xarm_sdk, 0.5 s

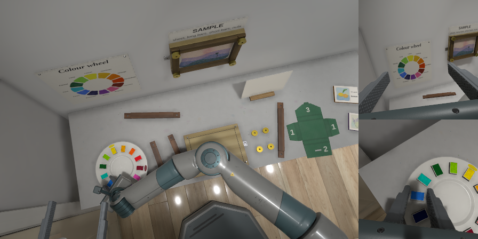R 638 259 838, 46 21 -86, 42 -91 0, 37. L 565 266 1270, 81 -55 -21, -55 -83 6, 128. Base. Camera 465 19 2000, 20 -13 -97, -54 -84 0
right.set_servo_cartesian([638.1, 258.7, 837.6, 179.7, -30.4, 24.8])
right.set_gripper_position(243)
left.set_servo_cartesian([565.3, 266.0, 1269.7, 164.5, -77.6, -18.1])
left.set_gripper_position(850)
base.move(0.0, 0.0, 0.0)

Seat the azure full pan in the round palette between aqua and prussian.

right.set_servo_cartesian([605.4, 243.8, 928.0, 179.8, -30.5, 24.7])
right.set_gripper_position(467)
left.set_servo_cartesian([565.1, 265.9, 1269.7, 164.9, -77.5, -18.5])
base.move(-0.1, 0.1, 0.0)
